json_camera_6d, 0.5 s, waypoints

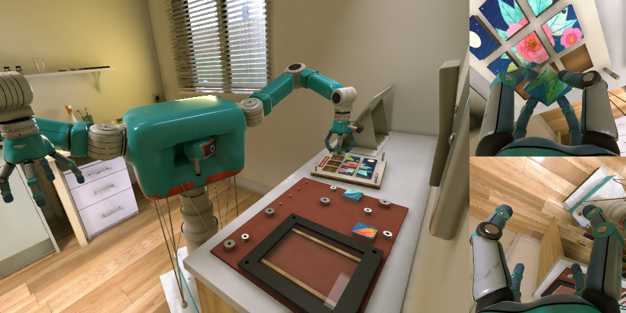R -426 71 538, 8 92 39, 87 -25 42, 120, tips 0 -67 123, 66 0 123, 0 66 123, -66 0 123. L 430 -29 983, 8 92 38, -37 38 -85, 45, tips 0 29 123, 29 0 123, 0 -30 123, -29 0 123. Base. Camera 472, -8 -92 -38
{"right": {"position": [-0.426, 0.071, 0.538], "rotation": [-0.486, -0.304, 0.820, 0.870, -0.255, 0.422], "gripper": 0.120, "thumb": [0.000, -0.067, 0.123], "index": [0.066, 0.000, 0.123], "middle": [0.000, 0.066, 0.123], "ring": [-0.066, 0.000, 0.123]}, "left": {"position": [0.430, -0.029, 0.983], "rotation": [0.925, 0.072, -0.373, -0.371, 0.380, -0.847], "gripper": 0.045, "thumb": [0.000, 0.029, 0.123], "index": [0.029, 0.000, 0.123], "middle": [0.000, -0.030, 0.123], "ring": [-0.029, 0.000, 0.123]}, "base": [0.000, 0.000, 0.000]}

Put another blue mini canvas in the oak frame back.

{"right": {"position": [-0.426, 0.070, 0.538], "rotation": [-0.486, -0.303, 0.820, 0.870, -0.255, 0.422], "gripper": 0.120, "thumb": [0.000, -0.067, 0.123], "index": [0.066, 0.000, 0.124], "middle": [0.000, 0.066, 0.124], "ring": [-0.066, 0.000, 0.124]}, "left": {"position": [0.460, -0.023, 1.057], "rotation": [0.816, 0.159, -0.556, -0.573, 0.354, -0.739], "gripper": 0.030, "thumb": [0.000, 0.017, 0.119], "index": [0.013, 0.000, 0.117], "middle": [0.000, -0.014, 0.117], "ring": [-0.013, 0.000, 0.117]}, "base": [0.000, 0.000, 0.000]}
